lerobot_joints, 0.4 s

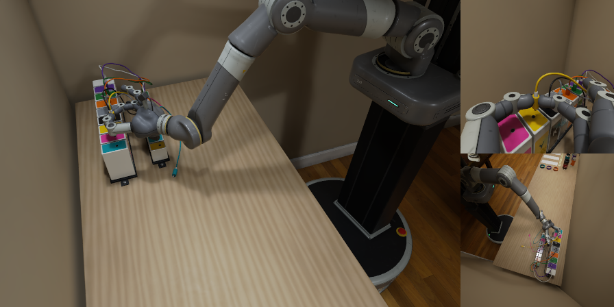R joints 16 69 2 79 62 -75 90, 831 -366 173, 63 -77 -5, -78 -63 -2, 5, tips 0 -18 157, 30 95 176, 0 10 159, -30 95 176. Torso joints 834. Base. Camera 929 532 813, -35 -62 -70, -87 50 0
{"j1.pos": 15.6, "j2.pos": 69.2, "j3.pos": 2.0, "j4.pos": 79.2, "j5.pos": 62.0, "j6.pos": -74.6, "j7.pos": 90.1, "grip.pos": 3, "thumb_x.pos": 0.0, "thumb_y.pos": -17.6, "thumb_z.pos": 156.6, "index_x.pos": 30.3, "index_y.pos": 94.5, "index_z.pos": 175.9, "middle_x.pos": 0.0, "middle_y.pos": 10.5, "middle_z.pos": 158.7, "ring_x.pos": -30.3, "ring_y.pos": 94.8, "ring_z.pos": 176.3, "t1.pos": 834.5, "forward.pos": 0.0, "left.pos": 0.0, "turn_left.pos": 0.0}

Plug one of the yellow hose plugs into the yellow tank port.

{"j1.pos": 15.7, "j2.pos": 71.3, "j3.pos": 1.8, "j4.pos": 76.6, "j5.pos": 61.3, "j6.pos": -73.6, "j7.pos": 89.4, "grip.pos": 0, "thumb_x.pos": 0.0, "thumb_y.pos": 3.4, "thumb_z.pos": 143.6, "index_x.pos": 30.3, "index_y.pos": 95.3, "index_z.pos": 175.9, "middle_x.pos": 0.0, "middle_y.pos": -22.0, "middle_z.pos": 134.6, "ring_x.pos": -30.3, "ring_y.pos": 95.0, "ring_z.pos": 176.2, "t1.pos": 834.5, "forward.pos": 0.1, "left.pos": 0.0, "turn_left.pos": 0.0}
